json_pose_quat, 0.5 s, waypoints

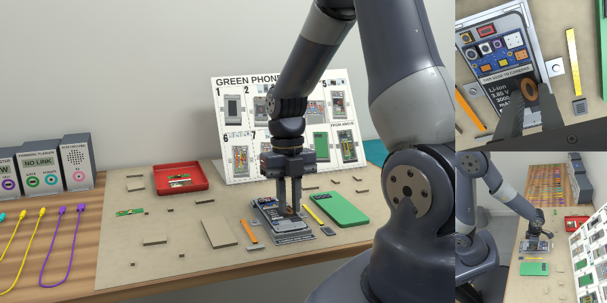R 371 -88 35, -14 8 -99, -46 -89 -1, 20. Base. Camera -87 488 427, 71 -62 -34, -67 -74 -3
{"arm": {"position": [0.371, -0.088, 0.035], "rotation": [0.022, -0.968, 0.236, 0.078], "gripper": 0.020}, "base": [0.000, 0.000, 0.000]}

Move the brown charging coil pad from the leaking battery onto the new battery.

{"arm": {"position": [0.381, -0.077, 0.050], "rotation": [0.023, -0.967, 0.240, 0.079], "gripper": 0.024}}
